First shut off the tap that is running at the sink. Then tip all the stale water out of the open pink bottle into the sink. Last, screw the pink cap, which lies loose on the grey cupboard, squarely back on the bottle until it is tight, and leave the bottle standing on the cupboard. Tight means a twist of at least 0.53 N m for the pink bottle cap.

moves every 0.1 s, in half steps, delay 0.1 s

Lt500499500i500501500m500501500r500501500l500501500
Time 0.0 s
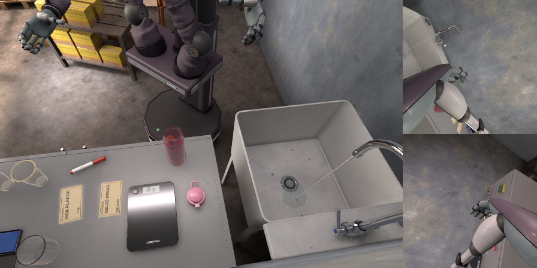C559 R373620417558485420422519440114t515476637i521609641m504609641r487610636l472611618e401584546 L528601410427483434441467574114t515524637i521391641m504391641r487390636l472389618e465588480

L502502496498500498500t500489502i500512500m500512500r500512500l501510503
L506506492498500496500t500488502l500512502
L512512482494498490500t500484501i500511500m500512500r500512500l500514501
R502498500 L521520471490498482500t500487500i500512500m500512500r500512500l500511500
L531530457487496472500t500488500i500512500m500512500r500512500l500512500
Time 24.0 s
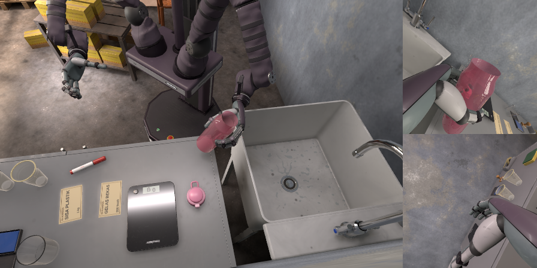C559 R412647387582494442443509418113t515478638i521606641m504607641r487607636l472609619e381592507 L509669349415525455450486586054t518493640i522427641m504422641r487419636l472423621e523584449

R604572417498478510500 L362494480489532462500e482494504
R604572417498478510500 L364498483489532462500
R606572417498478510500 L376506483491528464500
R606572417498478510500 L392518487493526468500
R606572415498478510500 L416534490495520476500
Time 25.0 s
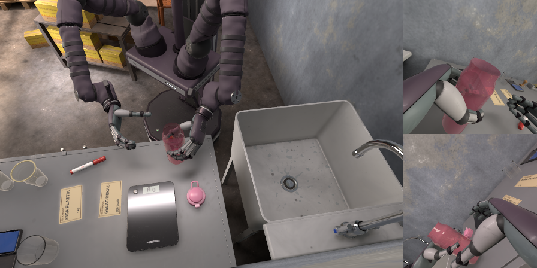C559 R453676356595502468468501405113t515478638i521606641m504607641r487607636l472609619e386618461 L476682345417550475474506596054t518493640i522427641m504422641r487419636l472423621e527587439

R553540471 L500522504
R536526485500498502500 L500512504
R520514495
R510506500
hold
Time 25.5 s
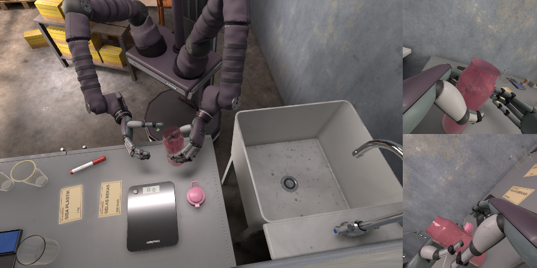C559 R461682352595504470470500405113t515478638i521606641m504607641r487607636l472609619e390623456 L476685345417550475474506596054t518493640i522427641m504422641r487419636l472423621e528589436

hold
hold
hold
hold
hold
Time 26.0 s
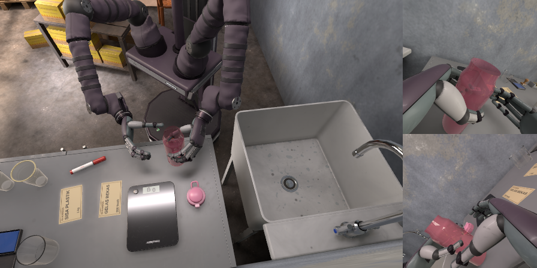C559 R461682352595504470470500405113t515478638i521606641m504607641r487607636l472609619e390623455 L476685345417550475474506596054t518493640i522427641m504422641r487419636l472424621e528589436

R498496504
hold
hold
R500496504
hold
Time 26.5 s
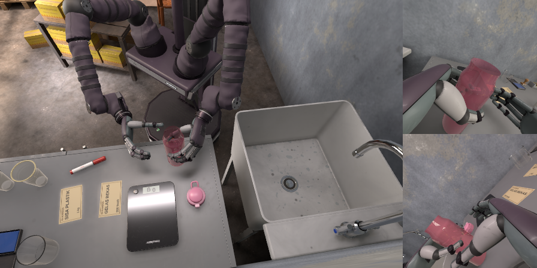C559 R461682352595504470470500405113t515478638i521606641m504607641r487607636l472609619e390623456 L476685345417550475474506596054t519493640i522427641m504422641r487419636l472424621e528589436

hold
Lt499478497i499515497m500510498r501503500
Lt501500500i500501500m500501500r500501500l500500501
Lt500502500i500498500m500498500r500498500l500498500
Lt499504500i500497500m500497500r500496500l500495500
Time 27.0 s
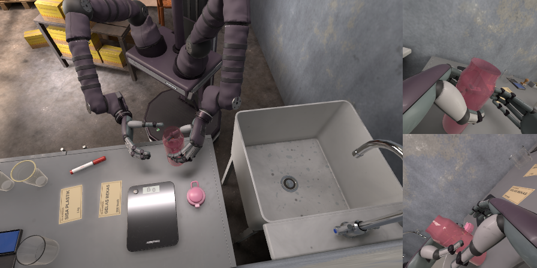C559 R461682353595504470470500405113t515478638i521606641m504607641r487607636l472609619e390623456 L476685345417550475474506596058t520496640i523425642m504421642r487418636l472423621e528589436

Lt498509499i499488499m500491499r500490500l500488499
Lt497522499i499475499m500480499r500479500l500478500
Lt497520499i499475499m500479499r500480499l501479500
Lt498511500i499486500r500489499l501486499
Lt499503500r500499500l501497500
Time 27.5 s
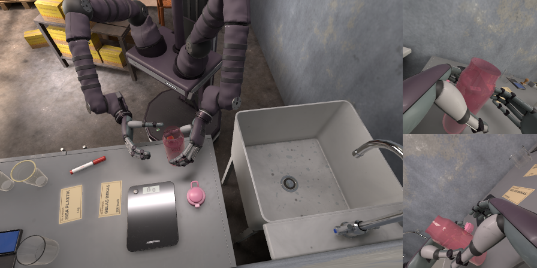C559 R461682353595504470470500405113t515478638i521606641m504607641r487607636l472609619e390623456 L476685345417550475474506596107t516519639i521397641m504397640r487395635l473396621e528589436

hold
Ll500500501
Ll500499500
Li500500499l500498499
hold
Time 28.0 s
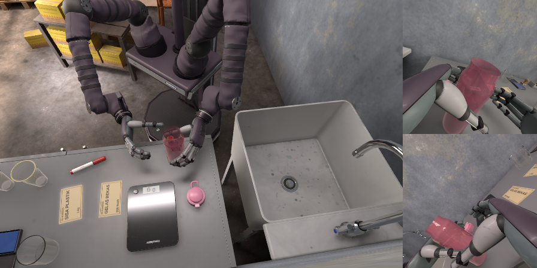C559 R461682353595504470470500405113t515478638i521606641m504607641r487607636l472609619e390623456 L476685345417550475474506596108t515519639i521397641m504396640r487396636l473395621e528589436

L502498504
L504498504
L512498506
L520498509
L536494511
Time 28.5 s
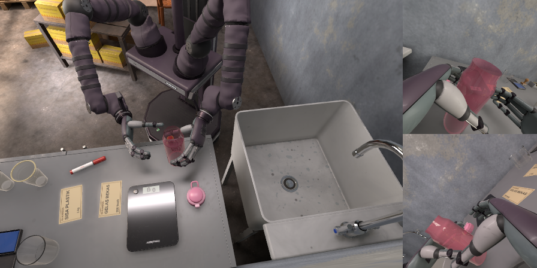C559 R461682353595504470470500405113t515478638i521606641m504607641r487607636l472609619e390623456 L478685345417550475474506596108t515519639i521397640m504396640r487396636l473396622e528589436

L552490513502502500500
L566484510506502500500
L574478502514504502500
L572474492522506505500
L567470478532506505500
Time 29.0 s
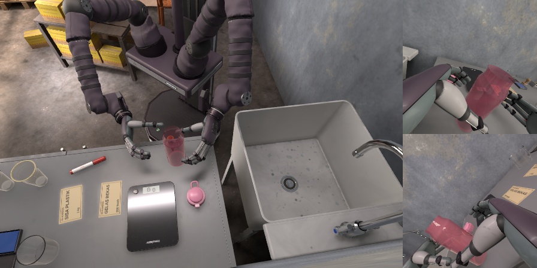C559 R461682353595504470470500405113t515478638i521606641m504607641r487607636l472609619e390623456 L489682346416550479476500597108t515519639i521397640m504396640r487396636l473396622e527587440

L557470467540506501500
L547470457546504497500
L541470455550502493500
L535470453550500487500
L533470455550496483500
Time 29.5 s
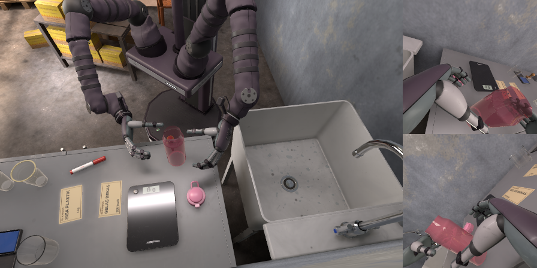C559 R461682353595504470470500405113t515478638i521606641m504607641r487607636l472609619e389623456 L498678340416554498479472594108t515519639i521397640m504396640r487396636l473396622e527588438

L529472457549492479500
L527474461547490475500
L523476463543488471500
L519480464541486469500
L513486464539482467500
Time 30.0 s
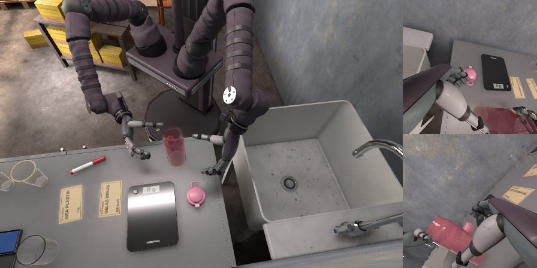C559 R461682353595504470470500405113t515478638i521606641m504607641r487607636l472609619e389623456 L504674333425564512469448579108t515519639i521397640m504396640r487396636l473396622e527590432

L505494464535480465500
L497500464533478463500
L491506466529478461500
L487510466525476459500
L485512466523474459500
